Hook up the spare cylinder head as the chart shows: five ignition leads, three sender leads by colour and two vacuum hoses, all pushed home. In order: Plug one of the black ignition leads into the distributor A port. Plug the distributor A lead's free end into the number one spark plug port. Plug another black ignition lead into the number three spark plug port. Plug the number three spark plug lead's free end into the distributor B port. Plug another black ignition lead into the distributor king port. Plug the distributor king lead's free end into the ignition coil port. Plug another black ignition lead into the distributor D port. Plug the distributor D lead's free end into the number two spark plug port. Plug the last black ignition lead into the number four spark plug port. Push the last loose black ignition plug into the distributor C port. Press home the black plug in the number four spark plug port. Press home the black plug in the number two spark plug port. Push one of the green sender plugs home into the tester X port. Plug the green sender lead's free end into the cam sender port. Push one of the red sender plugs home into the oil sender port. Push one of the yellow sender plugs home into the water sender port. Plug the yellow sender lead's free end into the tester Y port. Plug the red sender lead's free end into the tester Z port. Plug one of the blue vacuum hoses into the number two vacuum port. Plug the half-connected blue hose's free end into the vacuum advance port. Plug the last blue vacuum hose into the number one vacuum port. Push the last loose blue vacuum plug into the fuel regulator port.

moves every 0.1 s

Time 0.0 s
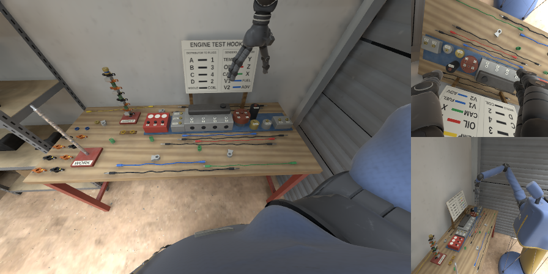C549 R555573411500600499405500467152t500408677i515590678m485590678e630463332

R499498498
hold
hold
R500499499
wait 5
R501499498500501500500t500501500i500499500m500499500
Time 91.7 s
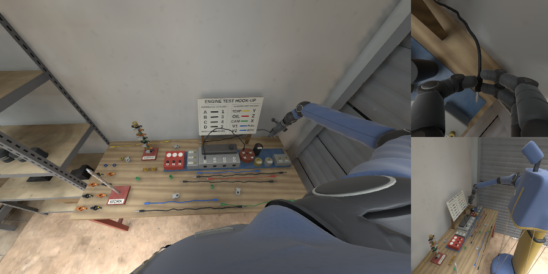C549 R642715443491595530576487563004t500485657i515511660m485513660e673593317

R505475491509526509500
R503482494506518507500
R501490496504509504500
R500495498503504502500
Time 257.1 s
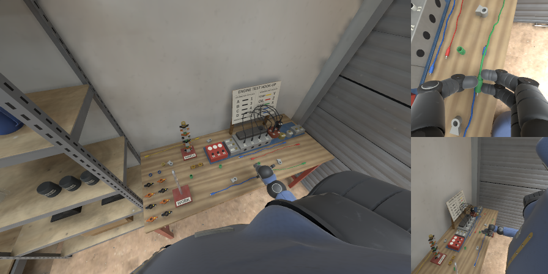C549 R602729361529587541550522417004t500486657i515511660m485513660e633664215

R489496497502497498500
R487497497502498498500e532480523
R488496497503498497500e539475533
R489497497503498498500e535475537
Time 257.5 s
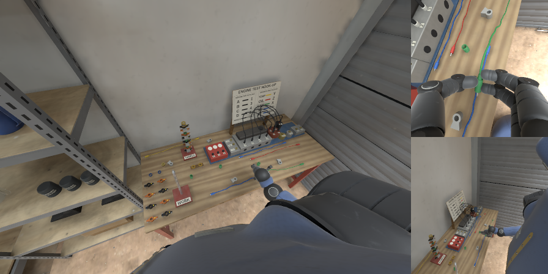C549 R598728360530584545554524419004t500486657i515511660m485513660e653652229

R486498497502497498500e529478541
R488496497502497497500e526477548
R487496496502498498500e518482551
R484496496502498498500e511486554
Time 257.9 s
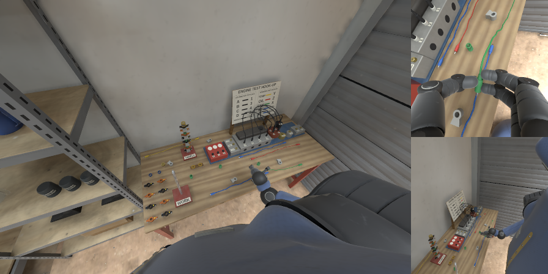C549 R594727359531581549558525422004t500486657i515511660m485513660e666640252

R488496495502498497500e506488556
R492495496502498497500e497498540
R491496495502499497500e486515522
R487497494502499497500e479527506
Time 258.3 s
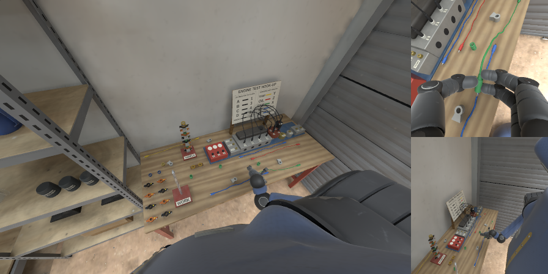C549 R591725357532579553561526425004t500486657i515511660m485513660e666639270

R480498497502498498500e472537480
R478499500501497499500e466544450
R486498499502499499500e462544432
R500496495502500497500e461537426
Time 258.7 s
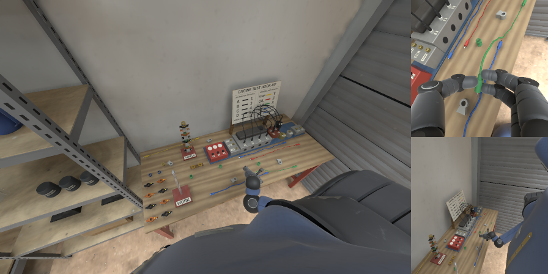C549 R584725357531577555564527428004t500486657i515511660m485513660e652655255

R508496493502501496500e467525436
R505497494502500496500e480513462
R499497497503499497500
R495498498
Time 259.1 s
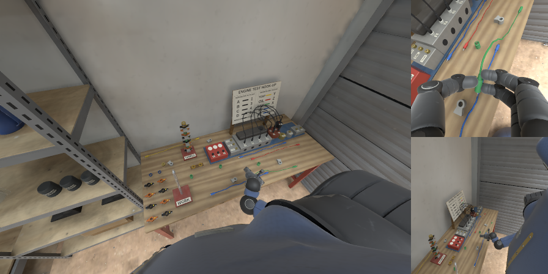C549 R586724356534575557565525428004t500486657i515511660m485513660e642663239

R494498497502499498500
R494497497502499498500
R494497497502499498500
R494497498502499498500
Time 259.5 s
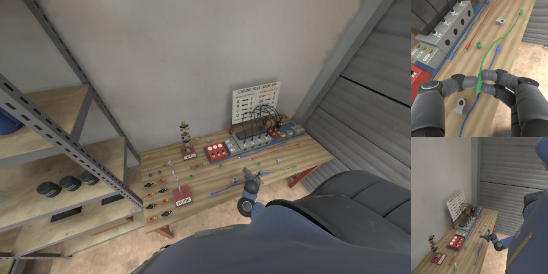C549 R584724355534573559567526430004t500486657i515511660m485513660e639665236

R494497498
R494497498502499499500
R494497497502499498500
R494498497502499498500
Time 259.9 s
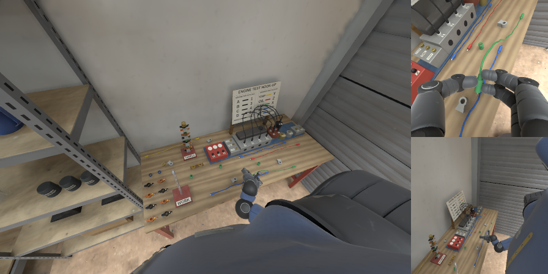C549 R582723354535570562568526432004t500486657i515511660m485513660e637667235

R494497498501499498500
R494497498501499498500
R494497498502499499500
R494497497502499499500
